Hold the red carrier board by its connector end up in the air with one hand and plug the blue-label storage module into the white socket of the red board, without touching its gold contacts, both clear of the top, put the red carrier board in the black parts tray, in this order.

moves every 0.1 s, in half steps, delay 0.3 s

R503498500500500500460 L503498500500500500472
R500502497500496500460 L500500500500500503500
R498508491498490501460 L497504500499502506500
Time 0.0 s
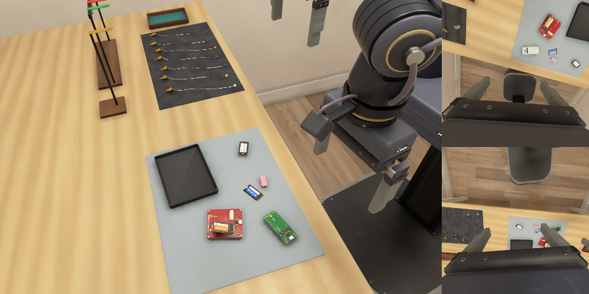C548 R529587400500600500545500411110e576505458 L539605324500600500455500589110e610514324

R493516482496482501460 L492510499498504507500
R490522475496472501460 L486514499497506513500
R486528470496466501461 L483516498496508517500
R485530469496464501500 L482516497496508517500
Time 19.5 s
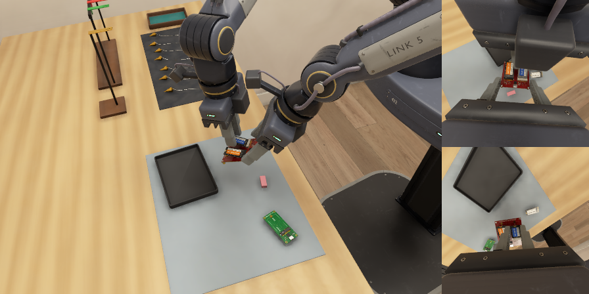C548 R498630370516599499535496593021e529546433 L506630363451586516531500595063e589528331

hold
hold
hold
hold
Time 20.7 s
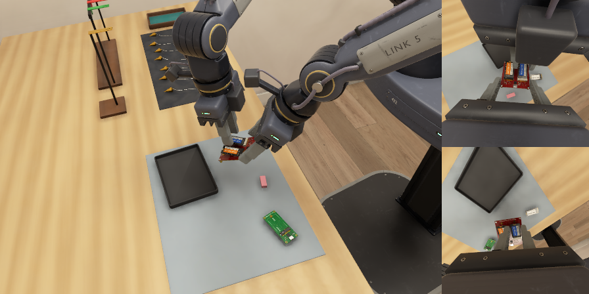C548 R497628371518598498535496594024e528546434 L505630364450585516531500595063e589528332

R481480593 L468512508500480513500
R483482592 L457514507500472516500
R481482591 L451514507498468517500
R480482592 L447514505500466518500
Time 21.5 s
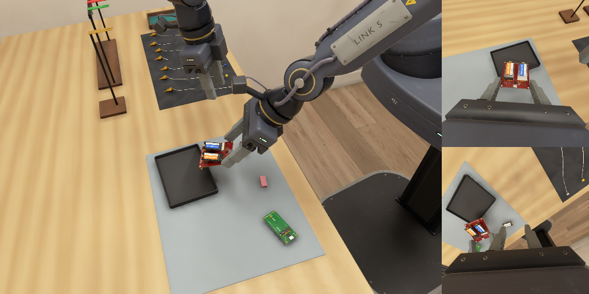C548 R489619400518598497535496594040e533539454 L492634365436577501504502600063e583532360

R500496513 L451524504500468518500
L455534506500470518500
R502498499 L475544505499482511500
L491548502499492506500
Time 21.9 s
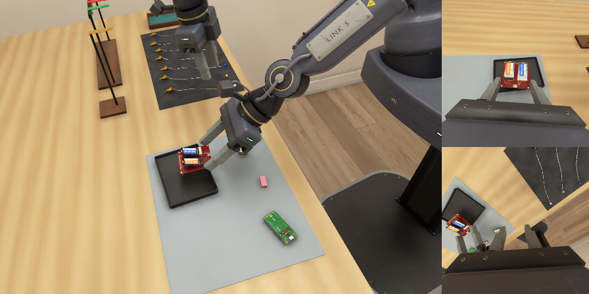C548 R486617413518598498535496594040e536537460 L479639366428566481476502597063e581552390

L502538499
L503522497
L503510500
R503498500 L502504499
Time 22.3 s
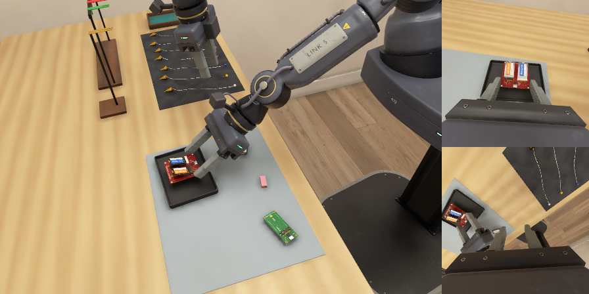C548 R486617414518598498535496594040e536537460 L474648367426561472465500594063e581568398

hold
hold
L504500499
hold
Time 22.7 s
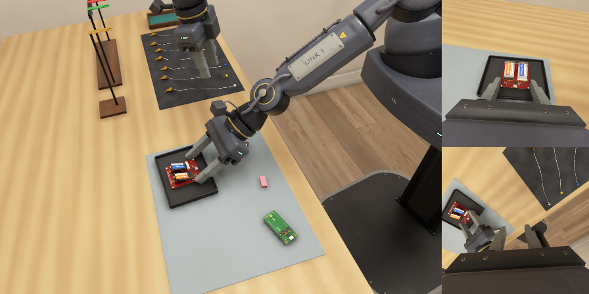C548 R486617414518598498535496594040e536537460 L474650367426561472465500594063e580569398

hold
hold
R503498497
hold
hold
hold
L502500499500500500511
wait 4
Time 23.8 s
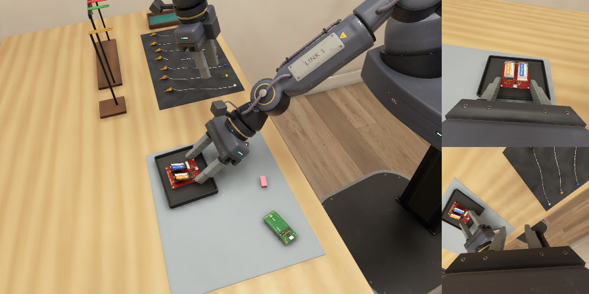C548 R486617413518598498535496594040e536537460 L474650367426561472465500594063e580569398

hold
L503492500
L503486500
L504476499
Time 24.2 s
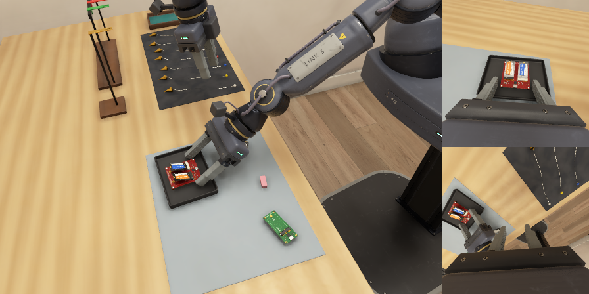C548 R486617413518598498535496594040e536537460 L474651367426561472465500594074e580570398

L506460501
L514444504
L525434508
L532428510
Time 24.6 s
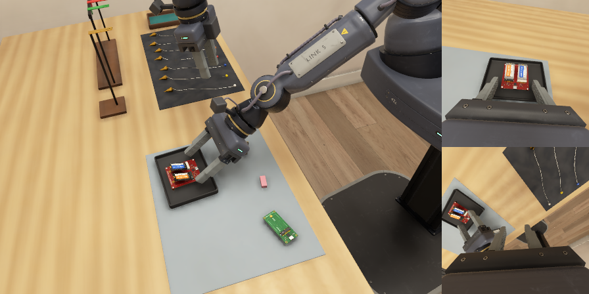C548 R486617413518598498535496594040e536537460 L474646367426561472465500594074e581565398

L533430509
L528444508
L519462505
L513478503
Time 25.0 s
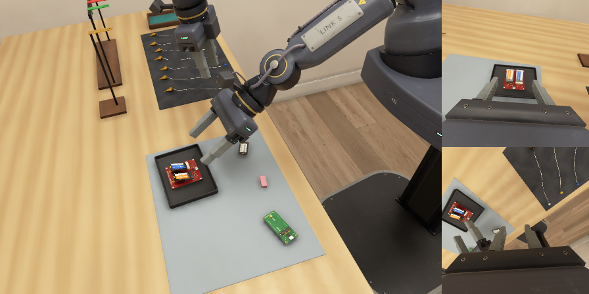C548 R486617413518598498535496594040e536537460 L479633369426561472465500594074e586555399

hold
hold
hold
hold
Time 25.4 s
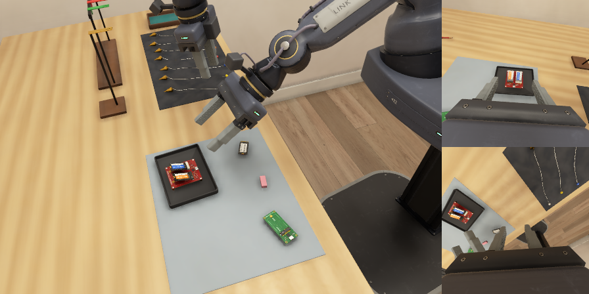C548 R486617413518598498535496594040e536537460 L482626370426561472465500594074e590547399

hold
hold
hold
hold
hold
L503496497
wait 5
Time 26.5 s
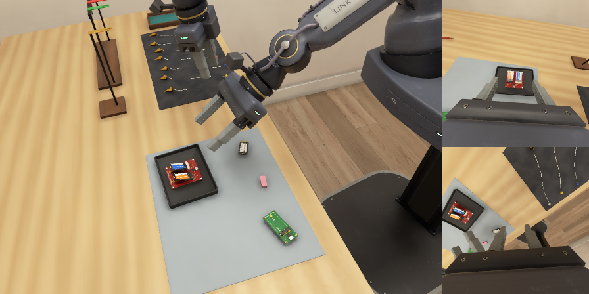C548 R486617413518598498535496594040e536537460 L482626370426561472465500594074e590547399

hold
hold
hold
hold
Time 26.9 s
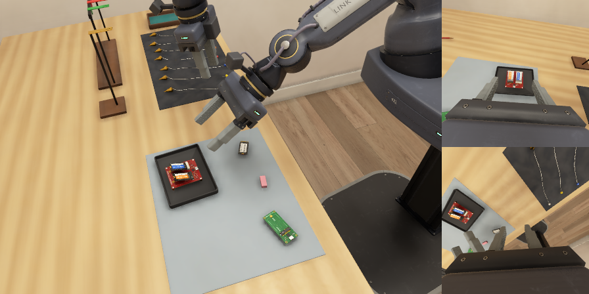C548 R486617413518598498535496594040e536537460 L482626370426561472465500594074e590547399

hold
hold
hold
hold
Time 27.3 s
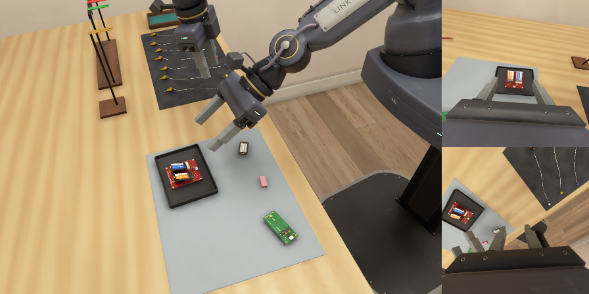C548 R486617413518598498535496594040e536537460 L482626370426561472465500594074e590547399

done
